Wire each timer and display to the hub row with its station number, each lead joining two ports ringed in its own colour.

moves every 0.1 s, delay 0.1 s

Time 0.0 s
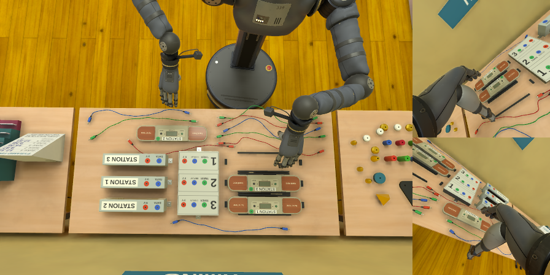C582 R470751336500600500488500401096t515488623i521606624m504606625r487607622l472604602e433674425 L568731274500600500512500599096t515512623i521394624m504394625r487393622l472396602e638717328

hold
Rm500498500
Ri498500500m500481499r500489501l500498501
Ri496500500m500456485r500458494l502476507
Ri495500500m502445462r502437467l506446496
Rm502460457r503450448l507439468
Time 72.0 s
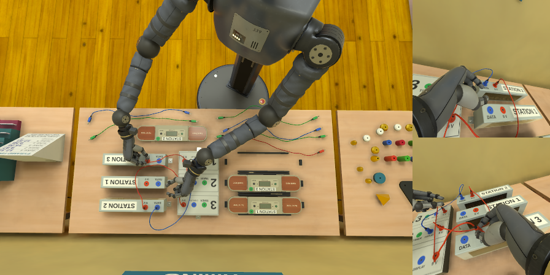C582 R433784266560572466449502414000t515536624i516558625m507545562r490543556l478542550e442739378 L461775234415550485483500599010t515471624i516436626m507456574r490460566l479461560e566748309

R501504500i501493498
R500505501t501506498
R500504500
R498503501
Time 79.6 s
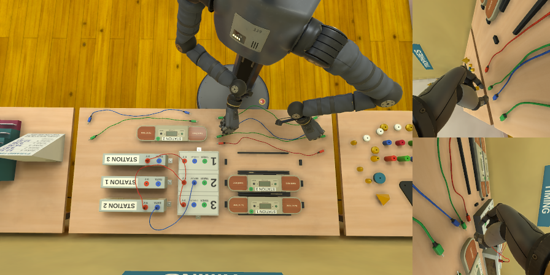C582 R523797305443577470541495409009t515530624i515564625m506544574r490540566l479539559e478759395 L634798303562576522467500594010t515471624i516436626m507456574r490460566l479461560e660714321

R516513506501496507500 L517510507502499495500
R507510503501498503500 L508508503501500498500
R502505501 L502504501500500499500
hold
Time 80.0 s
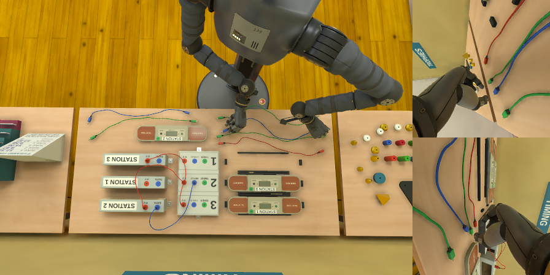C582 R529802308437571468546501411009t515530624i515564625m506544574r490540566l479539559e485760394 L641802306566571524466500594010t515471624i516436626m507456574r490460566l479461560e661714323

hold
hold
hold
R498505500 L501505500
R496511499499499500500 L502510501500501500500
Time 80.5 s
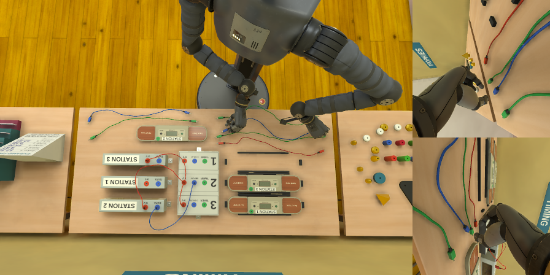C582 R530802307437571468546500411009t515530624i515564625m506544574r490540566l479539559e485760394 L641802306567571524466500594010t515471624i516436626m507456574r490460566l479461560e661714323

R495516498499497500500 L502515501
R495518498500497500500 L502517501
R496516499 L502515501
R498512500500499500500 L501512501
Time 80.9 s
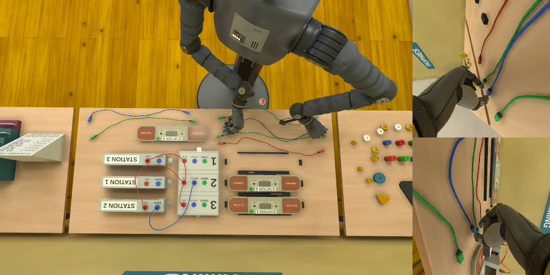C582 R527809307438571466548500413009t515530624i515564625m506544574r490540566l479539559e484760394 L642809307567570523467500594010t515471624i516436626m507456574r490460566l479461560e660718325

R500508500 L500508500
R500505500 L500505500
R500503500
hold
